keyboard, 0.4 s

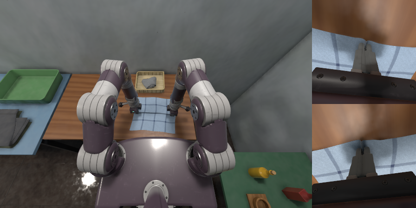R 122 828 384, 0 100 0, -8 0 -100, 4. L -146 828 402, 0 100 0, 8 0 100, 2. Base. Head 0 60. Camera 1641, 0 87 50, 100 0 0

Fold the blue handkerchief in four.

R> r20 w1 z2 L> r19 z2
